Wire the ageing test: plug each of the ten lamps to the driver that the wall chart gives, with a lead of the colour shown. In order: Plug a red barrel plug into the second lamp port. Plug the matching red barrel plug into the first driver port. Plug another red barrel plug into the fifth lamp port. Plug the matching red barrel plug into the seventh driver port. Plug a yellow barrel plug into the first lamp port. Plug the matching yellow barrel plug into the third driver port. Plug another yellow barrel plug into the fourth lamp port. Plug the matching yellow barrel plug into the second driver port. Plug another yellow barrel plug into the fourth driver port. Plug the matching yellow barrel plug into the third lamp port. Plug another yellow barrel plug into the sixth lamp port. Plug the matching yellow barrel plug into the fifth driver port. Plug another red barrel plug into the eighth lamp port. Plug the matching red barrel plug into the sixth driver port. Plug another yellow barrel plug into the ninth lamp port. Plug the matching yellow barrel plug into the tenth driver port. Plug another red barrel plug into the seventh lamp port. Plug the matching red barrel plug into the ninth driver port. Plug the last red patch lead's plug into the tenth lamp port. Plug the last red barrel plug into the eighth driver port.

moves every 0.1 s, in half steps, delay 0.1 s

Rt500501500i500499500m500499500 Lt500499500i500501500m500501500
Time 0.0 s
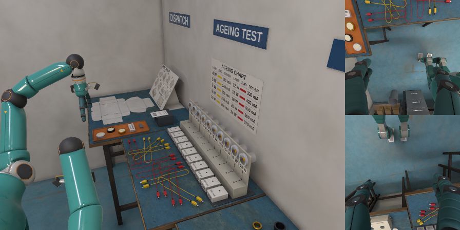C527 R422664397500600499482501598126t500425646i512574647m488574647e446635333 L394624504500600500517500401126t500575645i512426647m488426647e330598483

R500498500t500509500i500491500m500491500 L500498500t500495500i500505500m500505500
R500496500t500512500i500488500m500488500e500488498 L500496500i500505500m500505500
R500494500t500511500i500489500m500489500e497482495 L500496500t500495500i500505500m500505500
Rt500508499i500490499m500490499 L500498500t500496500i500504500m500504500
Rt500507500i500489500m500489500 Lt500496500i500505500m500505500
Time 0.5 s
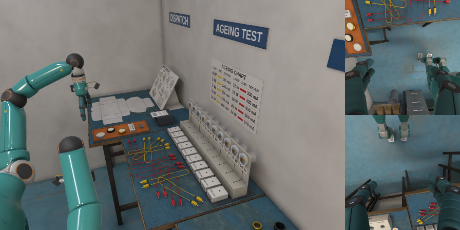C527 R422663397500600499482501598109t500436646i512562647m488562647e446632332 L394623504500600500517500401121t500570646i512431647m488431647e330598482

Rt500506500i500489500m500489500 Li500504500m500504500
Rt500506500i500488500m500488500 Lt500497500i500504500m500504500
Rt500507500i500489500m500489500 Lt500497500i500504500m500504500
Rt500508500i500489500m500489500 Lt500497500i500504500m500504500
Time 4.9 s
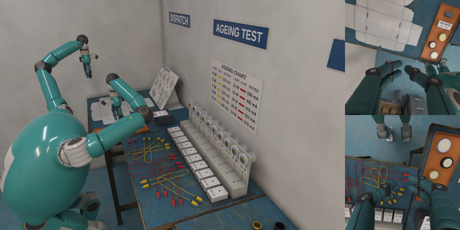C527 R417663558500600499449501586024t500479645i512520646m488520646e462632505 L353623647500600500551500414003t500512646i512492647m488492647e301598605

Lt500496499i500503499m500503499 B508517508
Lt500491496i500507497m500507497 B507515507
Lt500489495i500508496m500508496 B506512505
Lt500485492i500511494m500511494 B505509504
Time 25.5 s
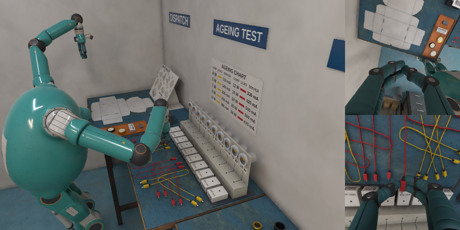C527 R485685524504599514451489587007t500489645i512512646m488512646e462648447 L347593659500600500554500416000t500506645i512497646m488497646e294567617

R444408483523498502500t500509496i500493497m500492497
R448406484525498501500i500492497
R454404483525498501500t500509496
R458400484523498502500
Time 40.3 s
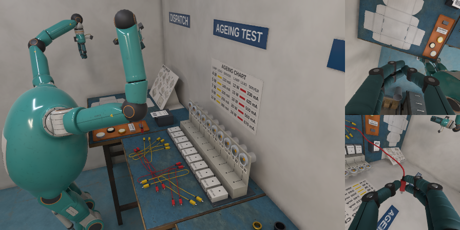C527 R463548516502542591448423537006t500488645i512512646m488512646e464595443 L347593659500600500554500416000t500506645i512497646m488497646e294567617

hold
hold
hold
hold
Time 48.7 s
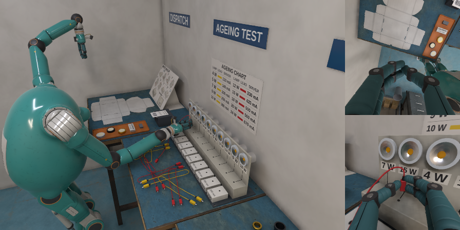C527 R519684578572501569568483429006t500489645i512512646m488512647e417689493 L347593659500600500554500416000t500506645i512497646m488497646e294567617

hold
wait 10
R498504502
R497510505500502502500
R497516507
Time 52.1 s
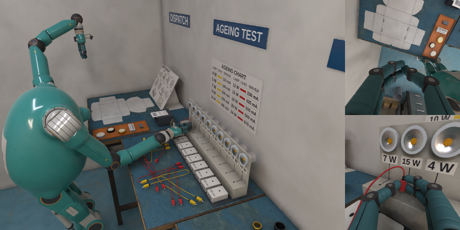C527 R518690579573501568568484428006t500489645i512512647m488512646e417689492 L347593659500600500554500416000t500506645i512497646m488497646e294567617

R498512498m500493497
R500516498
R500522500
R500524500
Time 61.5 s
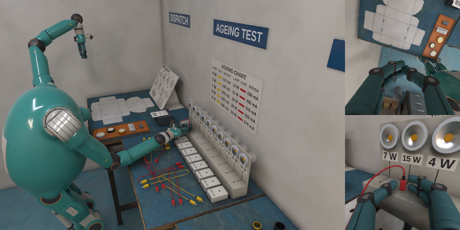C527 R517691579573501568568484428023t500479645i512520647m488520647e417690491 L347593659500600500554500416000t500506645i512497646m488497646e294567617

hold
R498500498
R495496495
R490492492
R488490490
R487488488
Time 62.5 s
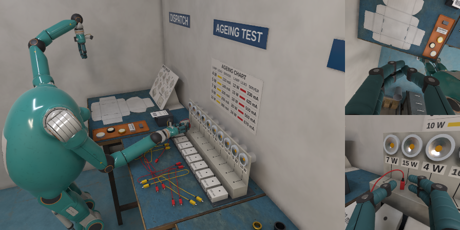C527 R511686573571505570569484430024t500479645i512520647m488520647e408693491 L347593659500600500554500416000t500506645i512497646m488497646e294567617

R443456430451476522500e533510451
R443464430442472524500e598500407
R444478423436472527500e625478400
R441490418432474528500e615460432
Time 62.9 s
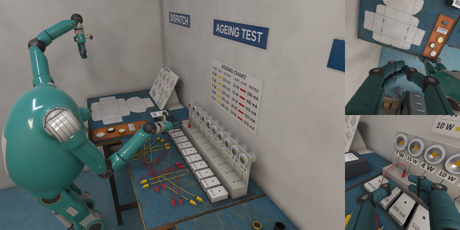C527 R500678561559533573580475446024t500479645i512520647m488520647e413695481 L347593659500600500554500416000t500506645i512497646m488497646e294567617

R440502416431478530500
R440512416431484532500e584450479
R449516427437490531500e583442465
R457520437445496529500e598420428
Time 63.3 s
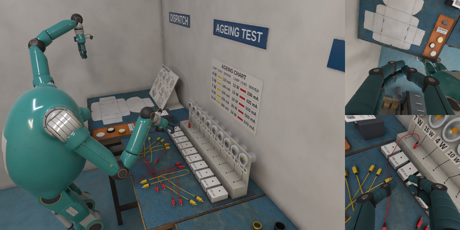C527 R486678540535579550594474476024t500479645i512520647m488520647e434686471 L347593659500600500554500416000t500506645i512497646m488497646e294567617

R462526440451500528500e604398406
R463536438452504534500e588392417
R463546438454506538500e562406445
R472544451463508532500e535440469
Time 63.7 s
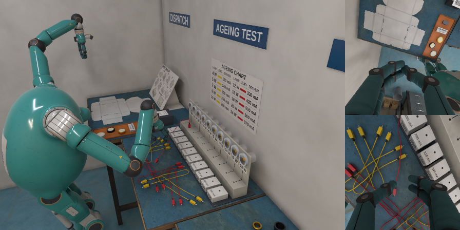C527 R476685525516597516598486485024t500479645i512520647m488520647e453668455 L347593659500600500554500416000t500506645i512497646m488497646e294567617

R483540465476506523500e513472485
R492526481488504513500e506486489
R496516493e504490491
R498508498e503496493
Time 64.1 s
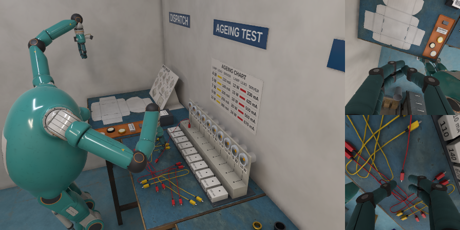C527 R472692517500600496598499482024t500479645i512520647m488520647e457659450 L347593659500600500554500416000t500506645i512497646m488497646e294567617

R500502500
hold
hold
hold
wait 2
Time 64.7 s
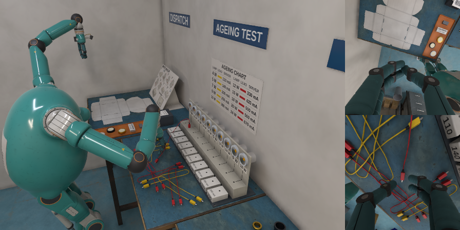C527 R471694516499600496598500481024t500479645i512520647m488520647e458659449 L347593659500600500554500416000t500506645i512497646m488497646e294567617

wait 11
R500512500
R500526500498498500500e501494494
R502538500e504488489
R504542499498498502500e504486487
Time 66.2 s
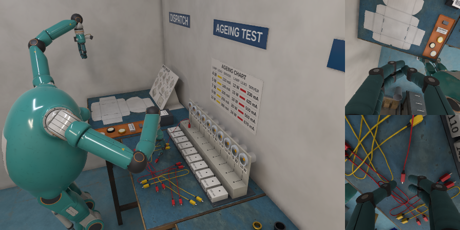C527 R471697516499600495598500482024t500479645i512520647m488520647e458659449 L347593659500600500554500416000t500506645i512497646m488497646e294567617

R500542500e504488489
R500532500500498500500e506484491
R500526498e506486491
R500518500e503490495
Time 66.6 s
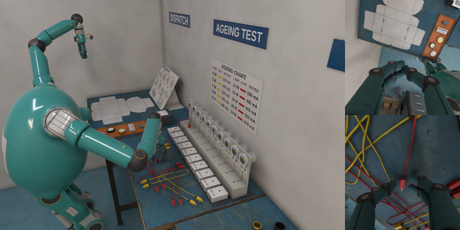C527 R471706516498600494599501483024t500479645i512520647m488520647e459655447 L347593659500600500554500416000t500506645i512497646m488497646e294567617

R502512500e502496498
R500508500
R500508500
hold
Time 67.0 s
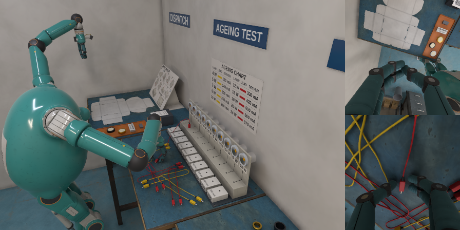C527 R472707516499600495599500483023t500479645i512519646m488520647e459654446 L347593659500600500554500416000t500506645i512497646m488497646e294567617

Ri500501501
Ri500502501
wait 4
Ri500503501m500500499
hold
hold
hold
Rt500499501i500503502m500500501
hold
Ri500504502
hold
hold
Rt500505500i500496501m500494500
R498508500
Rt500506500i500495500m500494500
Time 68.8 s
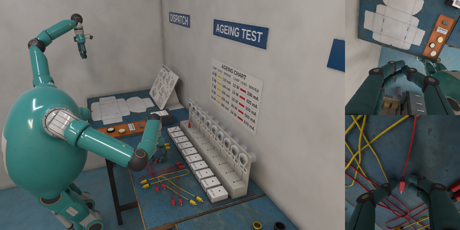C527 R472707516499600495599500483023t500479646i512519647m488519647e459654446 L347593659500600500554500416000t500506645i512497646m488497646e294567617

Rt500506500i500494500m500494500
Rt500505500i500494500
Ri500494500
Rt500504498i500497499m500496498
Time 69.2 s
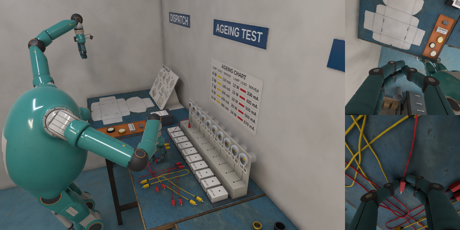C527 R472707516499600495599500483011t500485646i512515647m488512647e460654446 L347593659500600500554500416000t500506645i512497646m488497646e294567617

Rt500508497i500495498m500493497
Rt500510495i500494497m500492496
Rt500510496i500493498m500492497
R498506498t500511495i500492497m500491496
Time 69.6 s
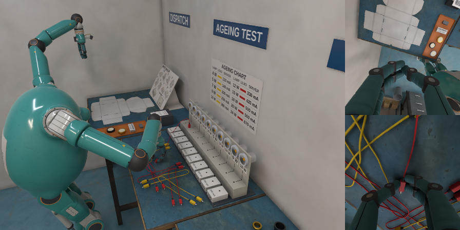C527 R472707516499600495599500483007t500488645i512512646m488511647e459654446 L347593659500600500554500416000t500506645i512497646m488497646e294567617

hold
hold
hold
R498504498
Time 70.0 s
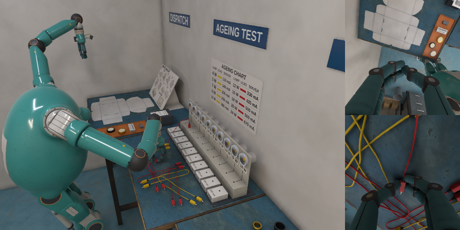C527 R472708516499600495599500483006t500488645i512512646m488511646e459654446 L347593659500600500554500416000t500506645i512497646m488497646e294567617

R498500498
R498494498
R500486500
R500482502
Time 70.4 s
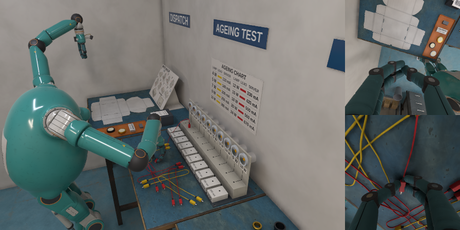C527 R471707516499600494599500483006t500488645i512512646m488511646e460654446 L347593659500600500554500416000t500506645i512497646m488497646e294567617

R501484504500496500500
R504484509500488502500
R509478515500474502500
R510472520500458502500e520460518
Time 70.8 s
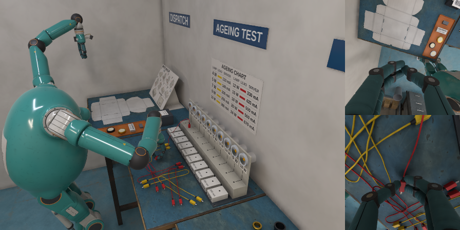C527 R472703518498600495599501490006t500488645i512512646m488511646e461652447 L347593659500600500554500416000t500506645i512497646m488497646e294567617

R509468523501440504500e522452520
R511466524501428504500e517462523
R511472524501422504500
R509474527500422502500
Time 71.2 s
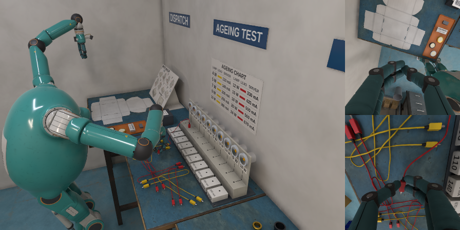C527 R474697522498600494596503528006t500488645i512512646m488511646e464644451 L347593659500600500554500416000t500506645i512497646m488497646e294567617

R510476529502422500500
R510476529505422497500
R510478529509422492500
R510478531509424486500
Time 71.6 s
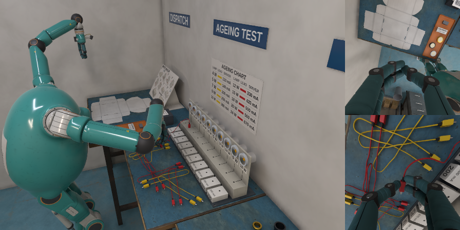C527 R477691529502600497559501581006t500488645i512512646m488511646e466640456 L347593659500600500554500416000t500506645i512497646m488497646e294567617

R509478535512426479500
R510478539515438473500
R513476546522462469500
R515474554531488469500
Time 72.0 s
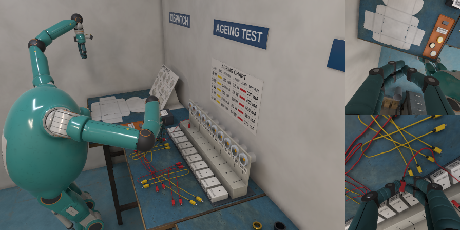C527 R479686537517598511512486598006t500488645i512512646m488511646e467637456 L347593659500600500554500416000t500506645i512497646m488497646e294567617

R516476558540518476500e493526497
R516480558548542484500e491540504
R515484554551554492500e487548507
R514488550555556497500
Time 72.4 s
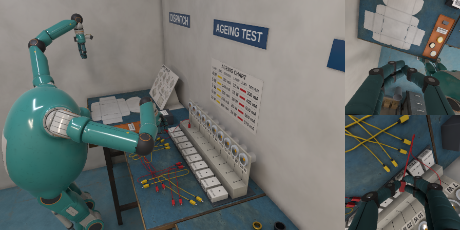C527 R483681550536587534524456586006t500488645i512512646m488511646e466642456 L347593659500600500554500416000t500506645i512497646m488497646e294567617

R514490548558554503500
R514494548560552506500
R514496550563550510500
R514500552564546512500
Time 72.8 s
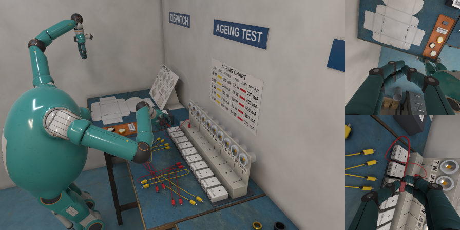C527 R486678561551569551553428545006t500488645i512512646m488511646e461654459 L347593659500600500554500416000t500506645i512497646m488497646e294567617

R516502552565542511500
R516504550568538513500
R516510548571534517500e432578528
R516514550573530518500e425576531
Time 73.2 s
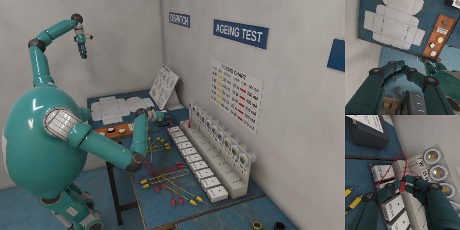C527 R489678572561551561566425496006t500488645i512512646m488511646e450671465 L347593659500600500554500416000t500506645i512497646m488497646e294567617

R516518550573524518500
R517526546573520518500
R518532539571516519500
R515540534563512518500
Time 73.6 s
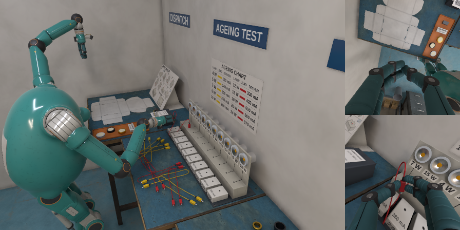C527 R493681583568525569570451448006t500488645i512512646m488511646e433687474 L347593659500600500554500416000t500506645i512497646m488497646e294567617

R513540526547506513500
R508536519532504508500
R504526509517502505500
R501516504
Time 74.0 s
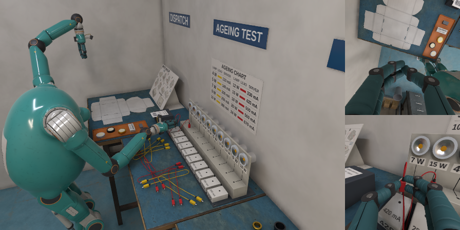C527 R495689589571506571570483431006t500488645i512512646m488511646e415693485 L347593659500600500554500416000t500506645i512497646m488497646e294567617

hold
hold
hold
hold
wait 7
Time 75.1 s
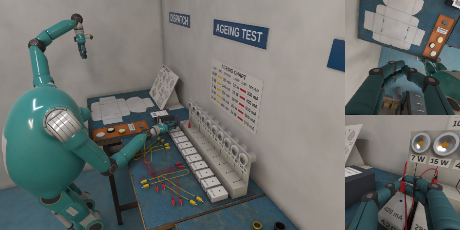C527 R496690589571506571570483431006t500488645i512512646m488511646e413693486 L347593659500600500554500416000t500506645i512497646m488497646e294567617

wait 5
R500504500500500498500
R500510500497500496500
R500518498497500495500
R500522498497498495500
R500520498
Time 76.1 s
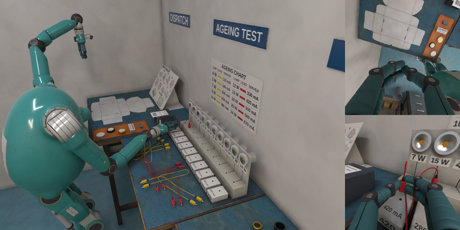C527 R496691589571505571570481431006t500488645i512512646m488511646e412694487 L347593659500600500554500416000t500506645i512497646m488497646e294567617

R502516498
R500512500
R498508500
hold
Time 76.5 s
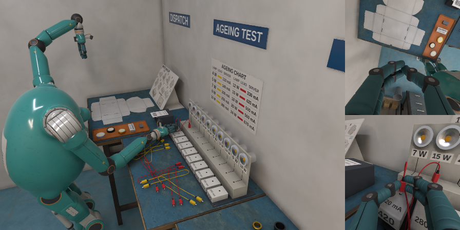C527 R496695589570505571570479432006t500488645i512512646m488511646e410694488 L347593659500600500554500416000t500506645i512497646m488497646e294567617

R500504500
hold
hold
hold
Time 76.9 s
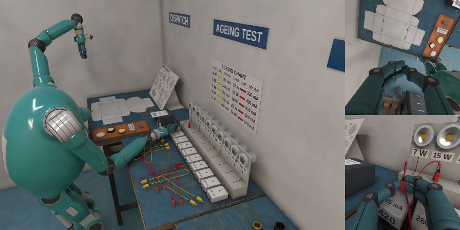C527 R496696589570504571570479432006t500488645i512512646m488511646e410694488 L347593659500600500554500416000t500506645i512497646m488497646e294567617

hold
hold
L500500500
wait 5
Rt500512495i500492497m500489496
R500504500
R500508498t500513495
R500514498
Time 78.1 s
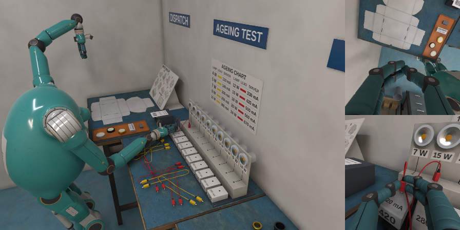C527 R495696589570504571570479432005t500489645i512512646m488511647e410694488 L347593659500600500554500416000t500506645i512497646m488497646e294568617

R500518498500500500500
R500522500
R502522500t500510495i500492497
R502520498t500509496m500489496
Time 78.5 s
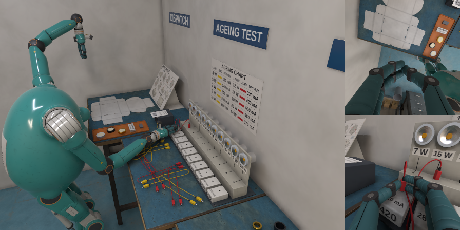C527 R495698589570503572570479432005t500490645i512512646m488512647e408694489 L347593659500600500554500416000t500506645i512497646m488497646e294567617

R502514498i500493497m500490496
Rt500508496
R502506500
R502498500t500508497i500493498
hold
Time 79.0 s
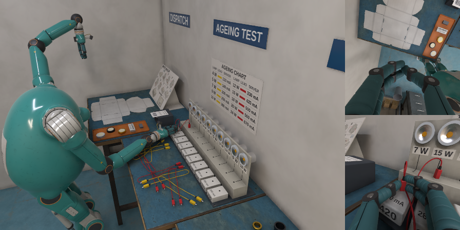C527 R495698589570503571570479432006t500489645i512512646m488512647e408694490 L347593659500600500554500416000t500506645i512497646m488497646e294568617

Rt500510496i500492498m500489496
hold
R500500500
Rt500509496i500494497m500491496
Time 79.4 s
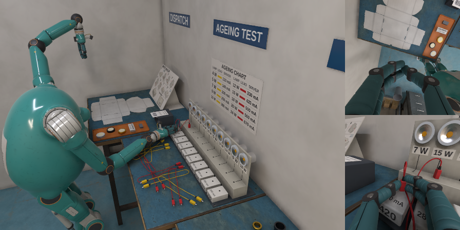C527 R495698589570504571570479432006t500489645i512512646m488511647e408694489 L347593659500600500554500416000t500506645i512497646m488497646e294568617

Rt500508497i500494498m500491497
Rt500507497i500495498m500492497
hold
hold
hold
Rt500507497
hold
Ri500496498m500493497
hold
hold
hold
Ri500494498m500492497
Rt500508497m500491497
hold
hold
hold
hold
hold
hold
hold
Rt500507497i500495498m500492497
hold
Rm500493497
Ri500495499
hold
hold
hold
hold
Rt500506497i500496498
Rt500506498
hold
Ri500495498
Rt500507497m500492497
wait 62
Rt500505498i500497499m500494498
Rt500499499i500502499m500500498
Rt500492500i500506500m500507499
Rt500491500i500507500m500508499
Rt500491501i500506501m500508500
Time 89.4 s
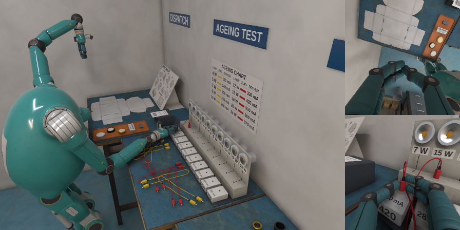C527 R495698589570504571570479432013t500485645i512515646m488514646e408694489 L347593659500600500554500416000t500506645i512497646m488497646e294568617

Rt500496500m500504500
hold
hold
hold
R500498498
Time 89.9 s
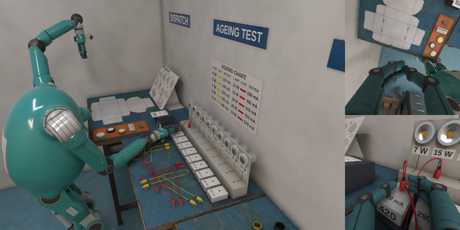C527 R495698589570504571570479432024t500479645i512520647m488520646e408694489 L347593659500600500554500416000t500506645i512497646m488497646e294568617

R497498495
R492496491
R490492490e502506479
R487490488e504506477
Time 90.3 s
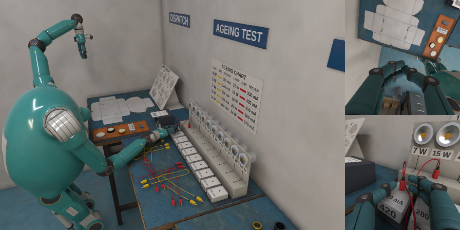C527 R494697588570504571570480432024t500479645i512520647m488520646e408695487 L347593659500600500554500416000t500506645i512497646m488497646e294568617

R484482483495500497500e507506466
R475470476491498494500e518508449
R467458470477496488500
R465454468462496481500
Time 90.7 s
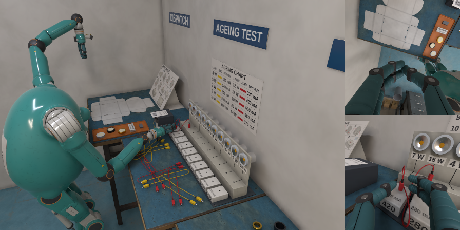C527 R490692583570506571570473434024t500479645i512520647m488520646e410696480 L347593659500600500554500416000t500506645i512497646m488497646e294567617

R466452474448492476500
R469460478437486470500
R473464479430482467500e608438456
R473466479430480467500e604428471
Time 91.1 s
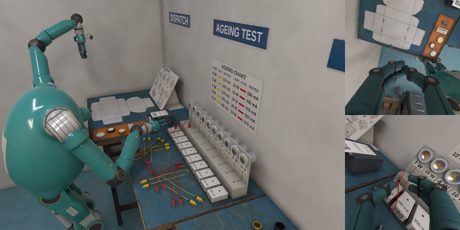C527 R483684577567521571565437457024t500479645i512520647m488520646e427691466 L347593659500600500554500416000t500506645i512497646m488497646e294567617

R473468479430478467500e594424481
R471472477432474467500e586420489
R471470477433470469500
R471474475433466471500
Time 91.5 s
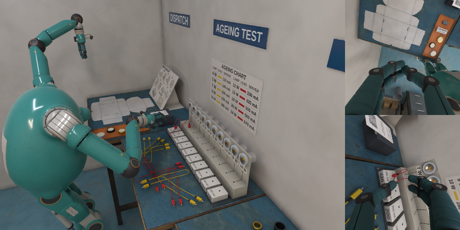C527 R478678572564537568551414500024t500479645i512520647m488520646e447676461 L347593659500600500554500416000t500506645i512497646m488497646e294567617

R469476476435462472500
R467480476437460472500
R467482476440456473500
R466488474440454475500e540414504
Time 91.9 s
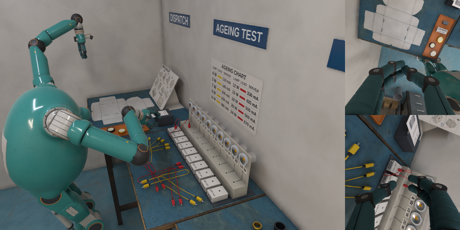C527 R470674566555557561519421558024t500479645i512520647m488520646e459658461 L347593659500600500554500416000t500506645i512497646m488497646e294567617

R466492472442452477500
R466494472443448479500
R464496474445446480500
R464500474447444482500
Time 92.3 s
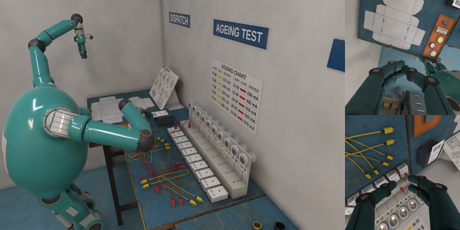C527 R463672559546573552480452585024t500479645i512520647m488520646e466641461 L347593659500600500554500416000t500506645i512497646m488497646e294568617

R466504474450440483500
R468506472452438485500
R466510472455436487500
R466512474457434490500
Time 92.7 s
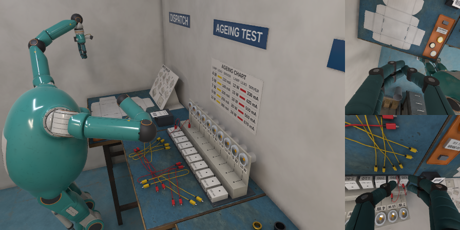C527 R455674553534585541438488578024t500479645i512520647m488520646e469630462 L347593659500600500554500416000t500506645i512497646m488497646e294568617

R467516476458432492500
R469518476460432494500
R471522477465430497500
R473524477467428498500
